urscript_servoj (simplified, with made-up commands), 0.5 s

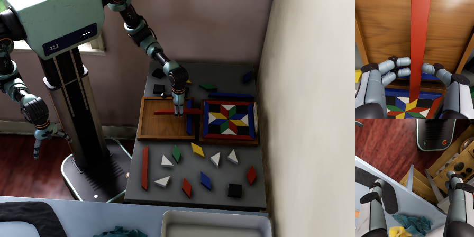R joints -27 3 135 3 -108 -88, 262 -244 170, 0 0 -100, 0 100 0, 126, tips 0 -75 146, 12 74 147, -12 74 147. L joints -12 22 100 22 -87 -34, 352 350 59, 0 0 -100, -79 61 0, 19, tips 0 21 129, 12 -15 130, -12 -15 131. Torso joints 885. Base. Camera 1314 -383 1402, -52 40 -75, 61 79 -1
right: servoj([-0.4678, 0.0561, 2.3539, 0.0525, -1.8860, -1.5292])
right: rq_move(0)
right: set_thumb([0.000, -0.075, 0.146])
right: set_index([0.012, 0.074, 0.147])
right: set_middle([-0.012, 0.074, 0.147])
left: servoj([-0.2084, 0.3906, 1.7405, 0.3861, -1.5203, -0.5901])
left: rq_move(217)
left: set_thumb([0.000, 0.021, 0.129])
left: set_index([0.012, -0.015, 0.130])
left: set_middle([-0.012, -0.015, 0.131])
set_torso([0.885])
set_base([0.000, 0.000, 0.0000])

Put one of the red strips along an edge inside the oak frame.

right: servoj([-0.4683, 0.0521, 2.3544, 0.0489, -1.8861, -1.5322])
left: servoj([-0.0590, 0.0181, 1.6497, 0.0199, -1.5903, -0.6721])
left: rq_move(247)
left: set_thumb([0.000, 0.016, 0.126])
left: set_index([0.012, -0.011, 0.129])
left: set_middle([-0.012, -0.010, 0.129])
